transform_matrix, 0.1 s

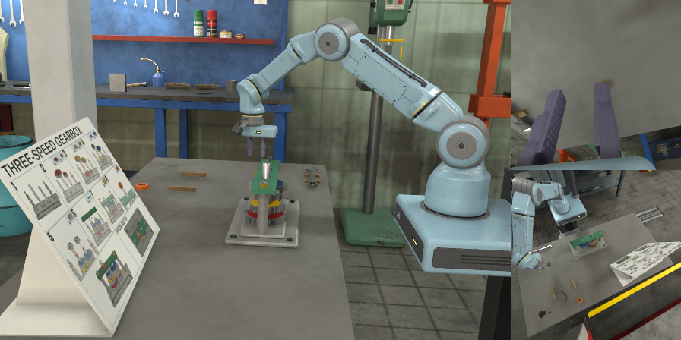R 595 -304 87, 0 1 -100, 98 -20 -1, 30. Base. Camera 494 1226 448, 6 -96 -26, -100 -6 2
matrix: 0.203 0.979 -0.005 0.595 0.979 -0.203 0.009 -0.304 0.008 -0.007 -1.000 0.087; gripper: 0.030
base: 0.000 0.000 0.000

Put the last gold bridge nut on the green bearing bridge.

matrix: 0.204 0.979 -0.003 0.599 0.979 -0.204 0.007 -0.346 0.006 -0.004 -1.000 0.063
